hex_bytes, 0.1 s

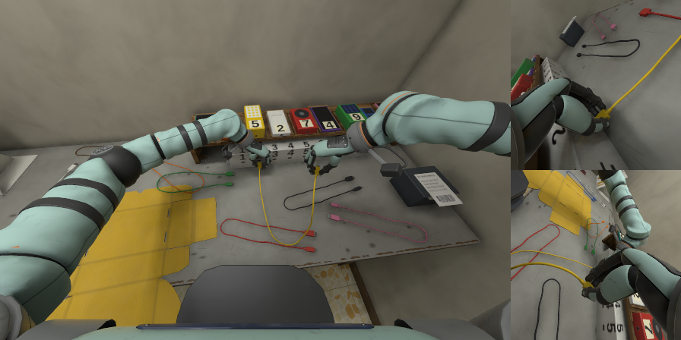R 159 355 260, 0 100 0, -94 0 33, 8, tips 13 27 105, 20 48 106, 6 47 105. L 17 496 386, 0 100 0, -100 0 5, 11, tips 13 -26 104, 21 -50 105, 5 -50 105. Base. Head 0 48. Camera 539, 0 81 59, 100 0 0

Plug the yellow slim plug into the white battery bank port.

800800800800800800FFF8008008008008008008008008007F3808804800800800FEF800800800800800800800800800800800800800800
